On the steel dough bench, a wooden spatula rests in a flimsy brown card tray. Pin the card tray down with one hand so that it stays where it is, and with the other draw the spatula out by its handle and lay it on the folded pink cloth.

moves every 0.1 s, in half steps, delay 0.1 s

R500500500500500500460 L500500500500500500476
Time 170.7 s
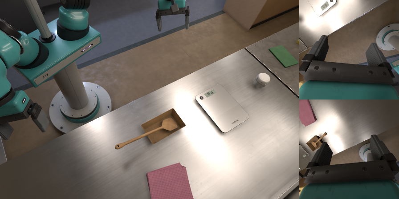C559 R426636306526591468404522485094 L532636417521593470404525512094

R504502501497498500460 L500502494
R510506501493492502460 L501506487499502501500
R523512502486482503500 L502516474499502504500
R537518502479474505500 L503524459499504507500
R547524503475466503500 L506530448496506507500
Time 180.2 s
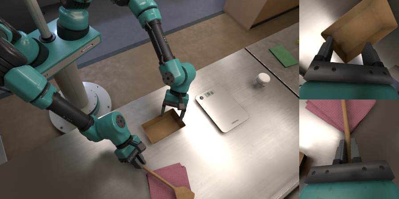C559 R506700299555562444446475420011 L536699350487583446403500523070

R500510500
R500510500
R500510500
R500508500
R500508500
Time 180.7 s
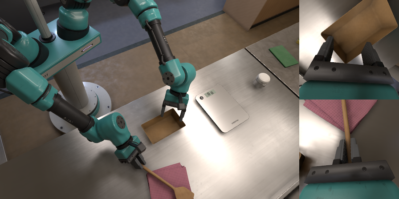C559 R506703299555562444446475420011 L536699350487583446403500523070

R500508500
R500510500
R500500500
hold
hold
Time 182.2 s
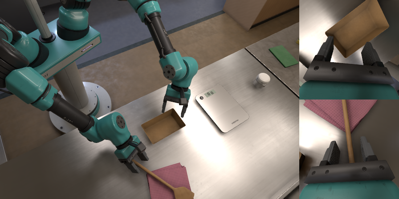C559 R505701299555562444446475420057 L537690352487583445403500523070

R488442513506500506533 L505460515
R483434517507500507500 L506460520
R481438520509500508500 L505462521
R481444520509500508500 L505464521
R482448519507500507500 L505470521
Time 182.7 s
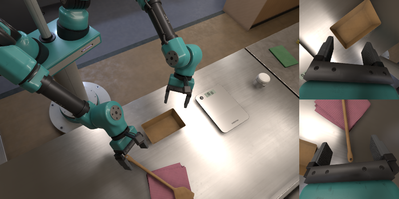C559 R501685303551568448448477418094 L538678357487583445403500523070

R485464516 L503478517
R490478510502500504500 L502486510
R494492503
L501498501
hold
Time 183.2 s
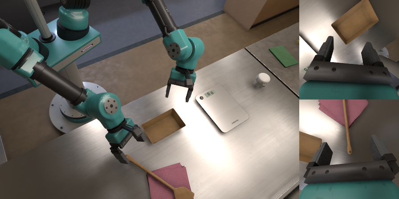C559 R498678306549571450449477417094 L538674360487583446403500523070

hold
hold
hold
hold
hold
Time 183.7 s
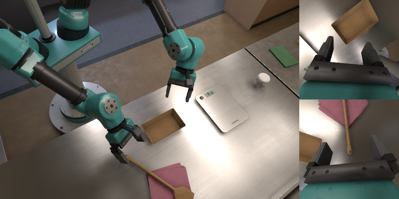C559 R498678306549571450449477417094 L539674360487583446403500523070

hold
hold
hold
hold
hold
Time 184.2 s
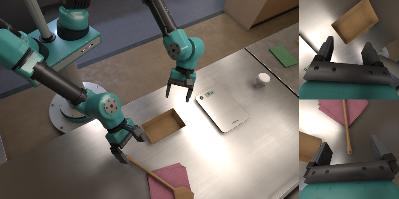C559 R498678306549571450449477417094 L539674360487583446403500523070

hold
hold
hold
hold
hold
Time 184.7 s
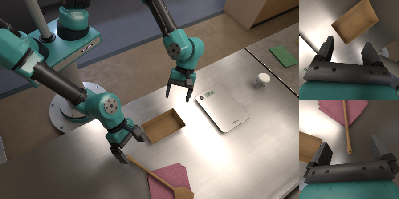C559 R498678306549571450449477417094 L539674360487583446403500523070

done
